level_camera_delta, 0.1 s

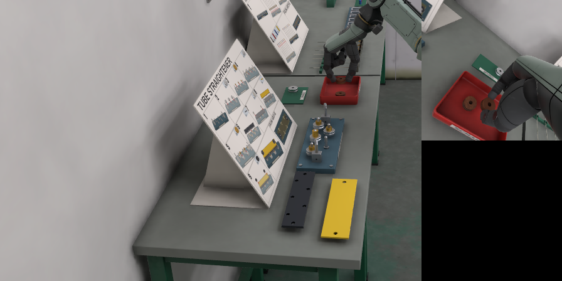R 300 842 1964, 0 100 -1, -97 0 25, 13, tips 20 34 148, 20 78 150, 8 54 76, -14 52 68. Base. Camera 1749, -5 46 89, 99 11 0

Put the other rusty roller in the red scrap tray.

R503502515501500500487t501509498i501491498m500500500r500500500 B500500500
